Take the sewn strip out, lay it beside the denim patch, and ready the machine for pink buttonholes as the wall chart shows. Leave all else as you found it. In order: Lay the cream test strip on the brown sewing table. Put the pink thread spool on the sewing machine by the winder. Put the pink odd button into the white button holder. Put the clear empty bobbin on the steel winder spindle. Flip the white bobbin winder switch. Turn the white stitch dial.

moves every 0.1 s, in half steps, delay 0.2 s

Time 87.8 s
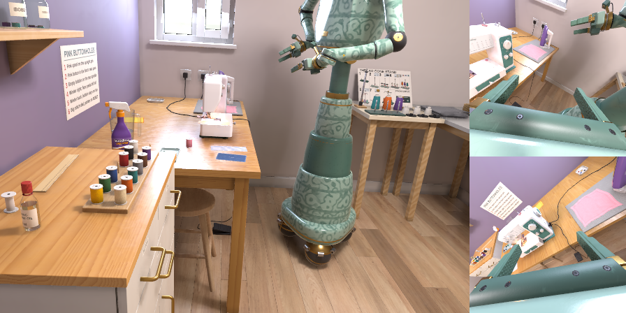C519 R569534815413548490512540591110e614462877 L588542715467538586592495538110e675500662

hold
E510497
E534489
E567477
E600466
E622458
E630456
E621459
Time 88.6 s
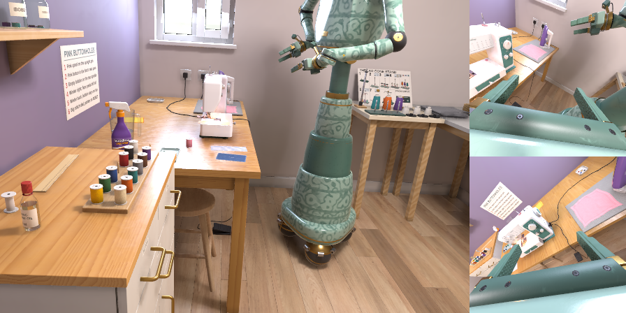C519 R569534815413548490512540591110e614462877 L588542715467538586592495538110e675500662

E595467
E559480
hold
hold
hold
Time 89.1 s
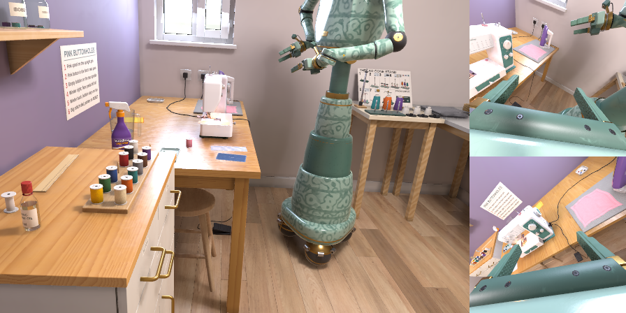C519 R569534815413548490512540591110e614462877 L588542715467538586592495538110e675500662

hold
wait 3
R500504500 L500504500
R500510500e500512500 L500510500e497506487
R500518500e500520500 L500518500e496512480
R500526500e498528501 L500526500e496522480
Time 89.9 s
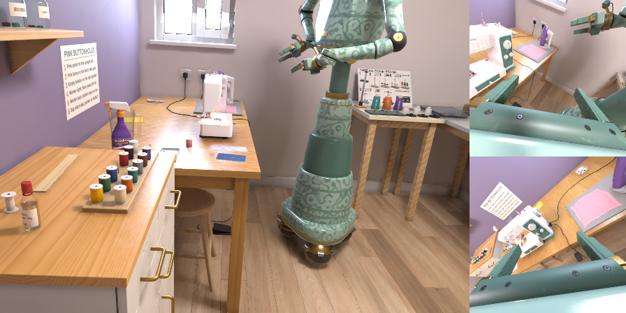C519 R569534815413548490512540591110e614463877 L588543715467538586592495538110e674501661

R500534500e500534500 L500534500e496528485
R500542500e502542499 L502542499e497534487
R500548500e503546497 L500548500e494538490
R500552500e503548497 L500552500e494540492
R500550500e503546497 L500548500e496538493
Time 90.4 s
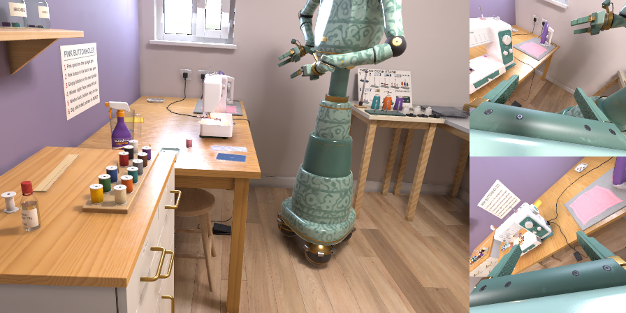C519 R569544815413548490512540591110e615473877 L588552714467538586592495538110e673508657

R502544499e502542499 L500544500e496538493
R502540499e500540500 L500542500e496538493
R501538502e498538501 L500538500e499538493
R500540500e498540501 L500538500e499538493
R500542500e499542498 L500542500e498540494
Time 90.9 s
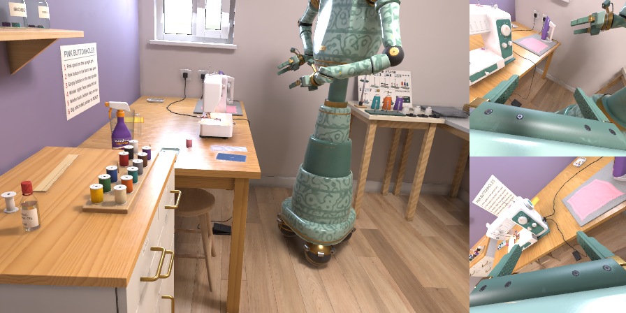C519 R569556815413548490512540591110e615484876 L588565715467538586592495538110e672519655

R500542500e499542498 L502542499e498540494
R500538500e498540501 L502540499e499538493
R500542500e500542500 L500542500e498540494
R500542500e497542500 L500542500e498540494
R500544500e499544498 L500544500e498540494
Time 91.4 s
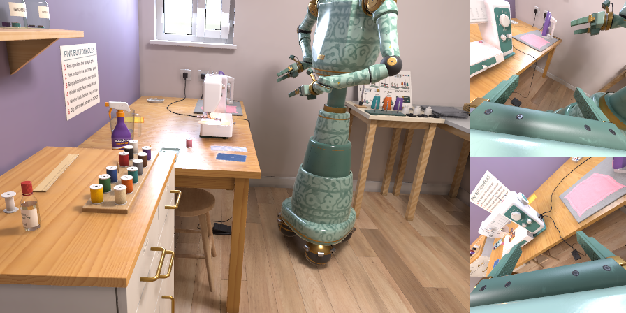C519 R569567815413548490512540591110e615495876 L588575714467538586592495538110e672529654

R500542500e497542500 L500542500e498540494
R502540499e497540500 L500542500e498540494
R500538500e497538500 L500540500e498538494
R500540500e497538500 L500538500e498538494
R500542500e499540498 L500540500e498538494
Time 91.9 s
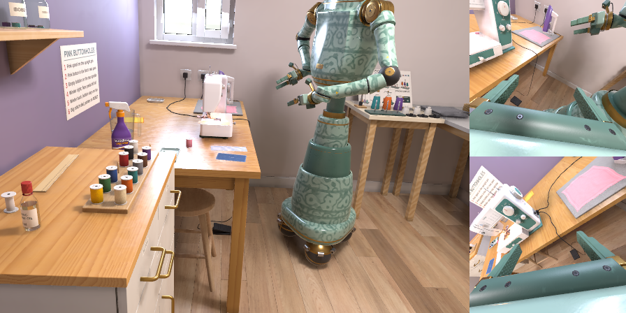C519 R569578815413548490512540591110e614506876 L588587714467538586592495538110e671539652

R500542500e499540498 L501542502e498540494
R500542500e499540498 L502544499e498540494
R500540500e497538500 L502540499e499540493
R502538499e497538500 L500540500e496540493
R502542499e496542498 L501544502e495540494
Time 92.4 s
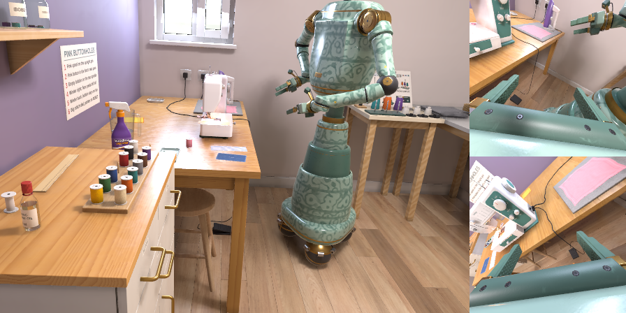C519 R569589815413548490512540591110e614517876 L588598714467538586592495538110e670550651

R500542500e496540498 L500542500e495540494
R500542500e496540498 L500540500e496540493
R501542502e496540498 L500540500e496540493
R500542500e496538498 L500540500e496540493
R500542500e496538498 L500542500e496538493
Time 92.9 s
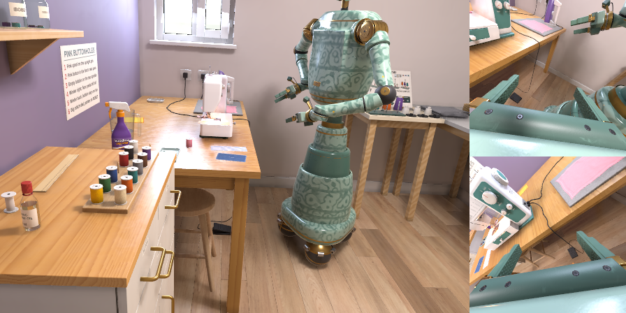C519 R569600815413548490512540591110e613527875 L588609715467538586592495538110e670560649

R500538500e496538498 L500540500e495538491
R500536500e494536500 L500536500e495536488
R500530500e491532502 L500530500e496534485
R500522500e493524501 L500522500e497526487
R500514500e496516501 L500514500e497514490
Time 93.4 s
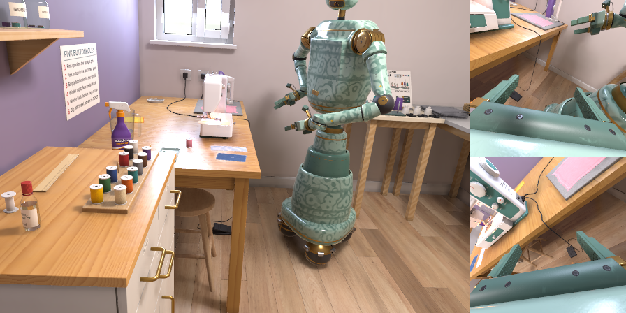C519 R569610815413549490512540591110e611537875 L588619715467538586592495538110e668570646

hold
hold
hold
hold
hold
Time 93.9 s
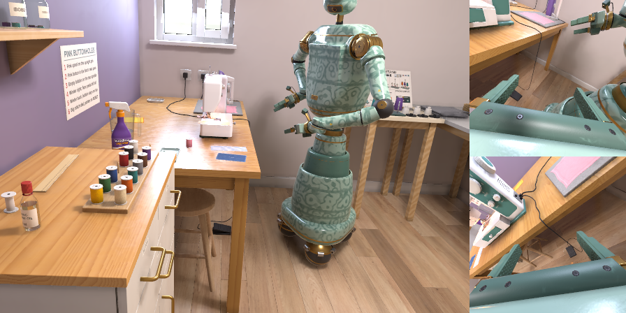C519 R569613815413548490512540591110e611539875 L588621715467538586592495538110e668571645

L499500498498500501500
L496502498497500503500
L493504498492502506500
L489506496489502509500
L485504494485504513500
L478506492480504517500e484496490
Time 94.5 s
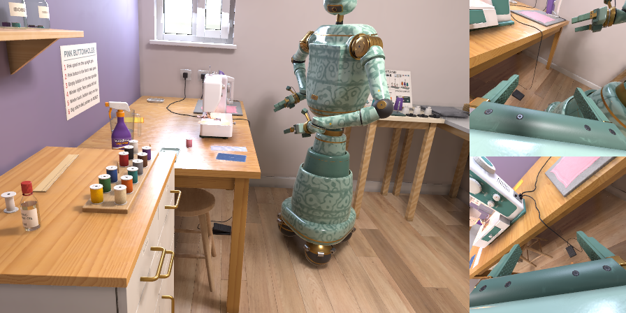C519 R569613815413548490512540591110e611539875 L586622714466541585593500537110e667572645

L473506489477504522500e480494488
L468504487474506525500e480494488
L461500485470508530500e477494488
L453494485467508536500e474492488
L449490483465508540500e473490486
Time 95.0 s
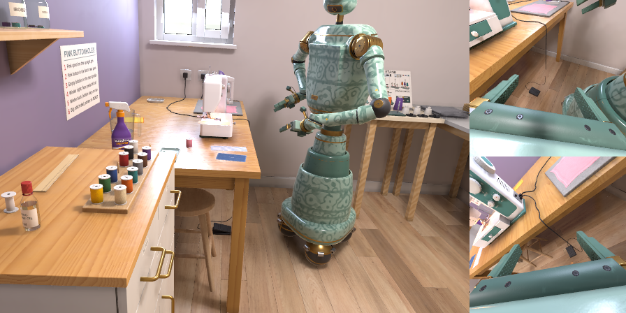C519 R569613815413548490512540591110e610539875 L579623711460551576592527530110e662570642

L443480482465508545500e471488488
L439472483462510551500e470488486
L435460485460512555500e467486486
L436448489461516559500e466484484
L437434493462518563500e465480483
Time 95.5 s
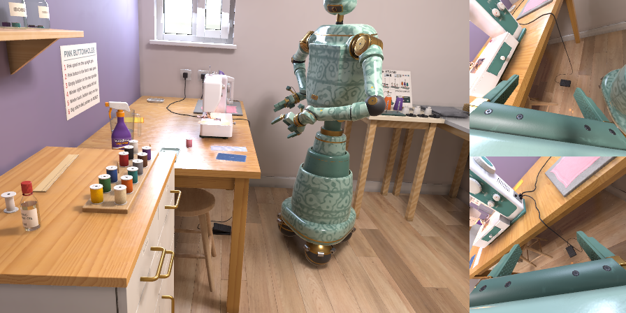C519 R569613815413548490512540591110e611539875 L563618707444554562572569505110e654567638

L440424501460520568500e465480483
L448414510461522572500e465478483
L460406521461526575500e465474483
L473400530462532576500
L487400540461536578500
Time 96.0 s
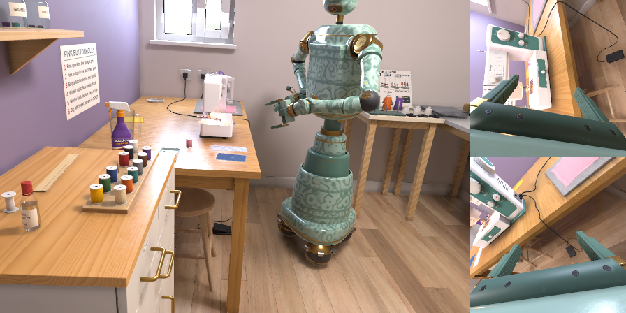C519 R569613815413548490512540591110e611539875 L548597708427535559516592465110e645562634

L506404547462540579500
L524412553462544579500
L542424556462548576500e466460482
L558440556460552573500e469462485
L572460554457556573500
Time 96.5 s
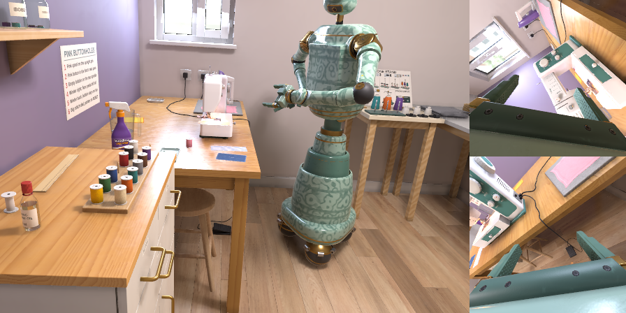C519 R569613815413548490512540591110e611539875 L550573720438509578440559445110e636553629

L580480545456556571500e470456483
L584498531455558567500e474454485
L585518517452558561500e476454487
L581534503450558558500e477452488
L574548485447556555500e480452488
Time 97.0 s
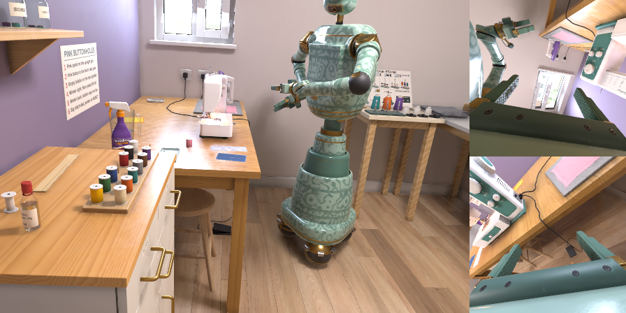C519 R569613815413548490512540591110e611539875 L571569731476518595403489478110e629541625

L561558467446554551500e483452489
L548562452445552546500e484454490
L535562439444548545500e485454492
L520560428444544542500e488454492
L507554418444542539500e489456493
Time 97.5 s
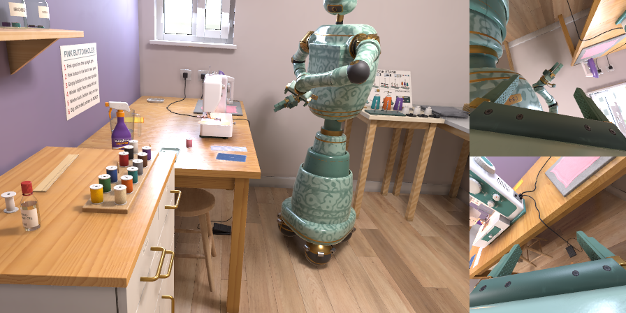C519 R569613815413548490512540591110e611539875 L586583722503558581422451538110e625530622

L496544412446538538500e492458494
L486536409446532535500e493460495
L478526412449528533500e493464498
L472516414452524530500
L469508419456520529500
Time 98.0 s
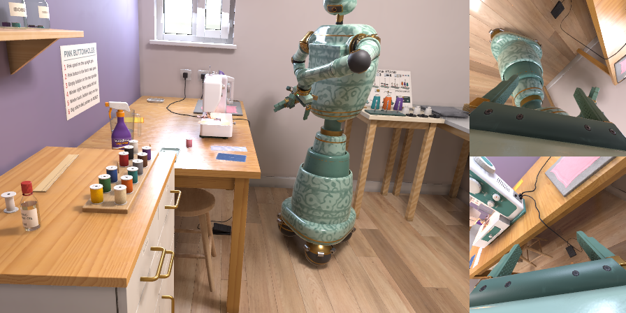C519 R569613815413548490512540591110e611539875 L585594700498590544458460581110e624519620

L467500423459518526500
L466494432463516524500
L468488441467512523500
L472486448471510519500
L475486455474508516500
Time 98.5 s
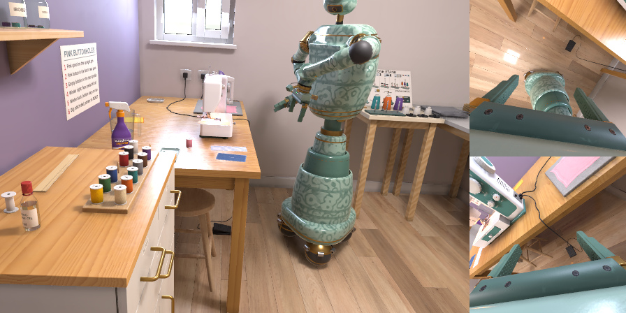C519 R569613815413548490512540591110e611539875 L577594681481598512479484597110e624511619

L477486464480506514500e503490497
L482488473483504511500e503496497
L488490479488502508500
L492492488494502505500
L498496494497502503500
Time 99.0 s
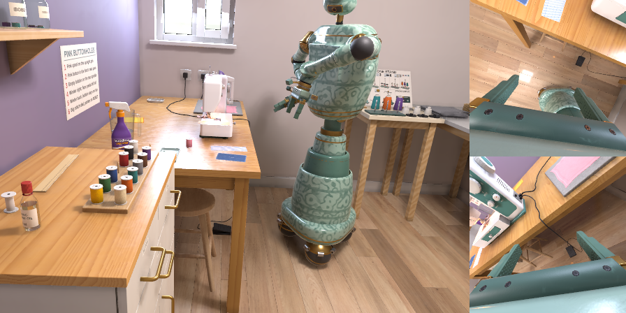C519 R569613815413548490512540591110e611539875 L572591672470595496486499599110e624508619

L499498498498500501500
L500500500
hold
hold
B501500499
B505500495
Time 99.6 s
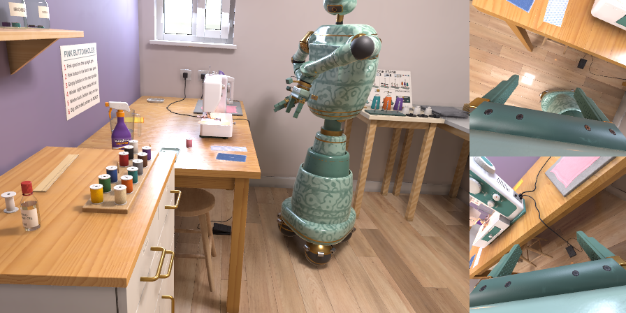C519 R569613815413548490512540591110e611539875 L571591671469595495486501599110e625508619

B511499490
B516498485
B520498481
B525498476
B529497473
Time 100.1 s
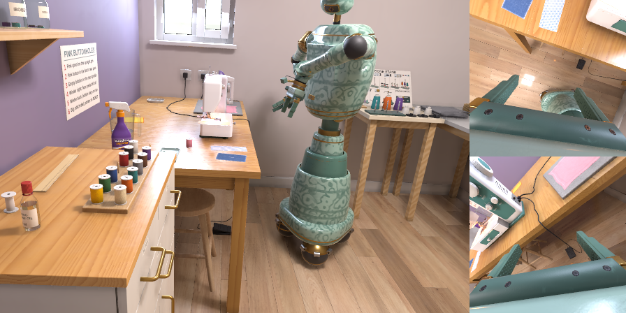C519 R566613816413548494515540590110e610539875 L562591672469595496490501600110e613508618

B531496470
B533496469
B535496467
B535496467
B534497467
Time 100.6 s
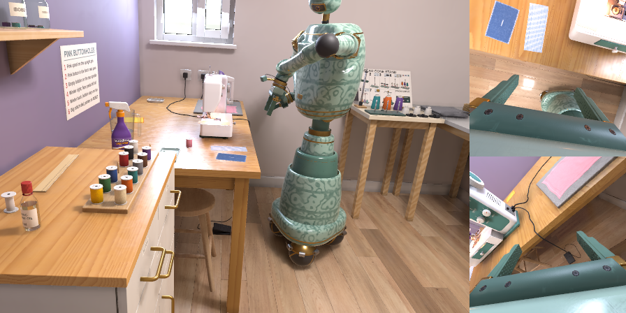C519 R557613821413548503525540588110e607539874 L538591678469595500501501600110e583508619

B533497469
B531497471
B528497474
B524497477
B519498482
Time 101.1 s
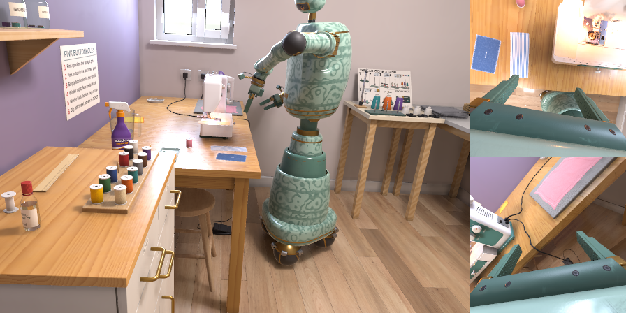C519 R549613826413549513535540585110e605539874 L514591686469595503512501599110e552508623

B515499486
B509499491
hold
hold
hold
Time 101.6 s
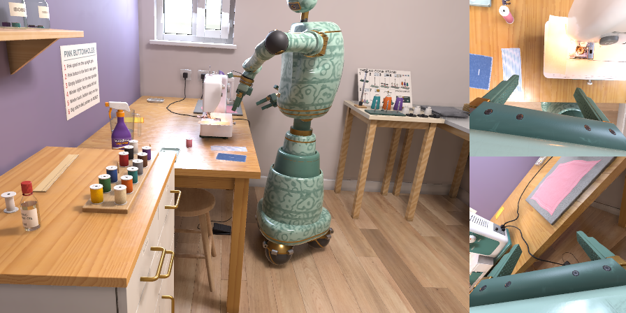C519 R546613829414549517539540583110e604539874 L505591691469595504516501599110e540508625

hold
hold
hold
hold
L479534515500500500460
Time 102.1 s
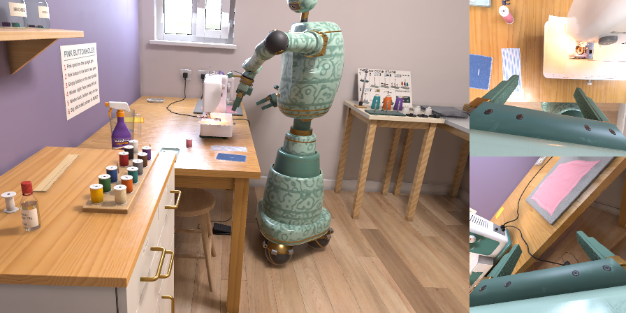C519 R546613829414548516538540583110e604539874 L505591691469595504516501599110e540508625

L456570529500502500460
L449582532501502498460
L457572527502500501466
L470556517502500501500
L480542509e487522520
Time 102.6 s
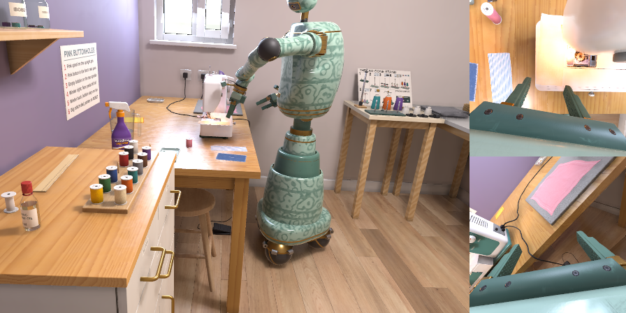C519 R546613829414549516538540583110e604539874 L496606696470595505517500599036e533518634

L491524504
hold
L501504498500500500490
L501504498500500500490
L501504498500500500490
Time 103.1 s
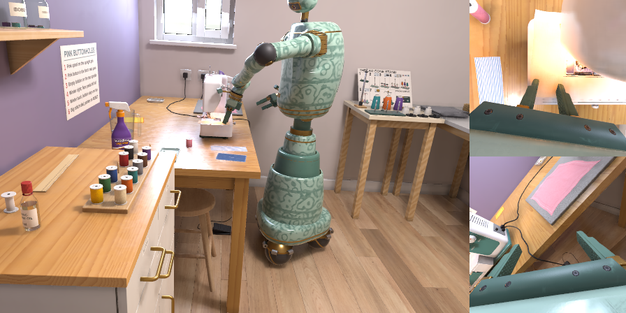C519 R546613829414548516538540583110e604539874 L493611698470595506517500598026e531521637

L501504498500500500490
L501504498500500500490
L501504498498500499492
L501504498498498499492
hold
